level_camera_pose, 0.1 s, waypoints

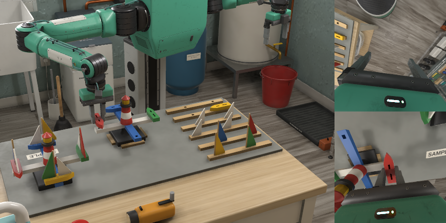R -241 879 1540, 0 100 0, -91 0 -41, 26. L 471 739 2001, 0 100 1, 78 -1 62, 110. Base. Camera 1833, 0 48 88, 100 -1 0
R440720635500600500409500459026 L618685750500600501578499562110 B500500500

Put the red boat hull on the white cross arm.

R440723634500600500409500460000 L618685750500600500578500562110
